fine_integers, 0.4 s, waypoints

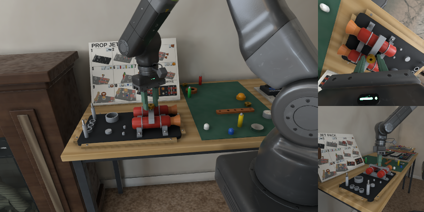R 445 272 890, 0 0 -100, -51 86 0, 34. Camera -235 312 1229, 89 -9 -45, -13 -99 -4
44473,27219,88985,8391,-30273,-34,3366

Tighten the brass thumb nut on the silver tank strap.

44486,27232,88999,8334,-30281,-29,0
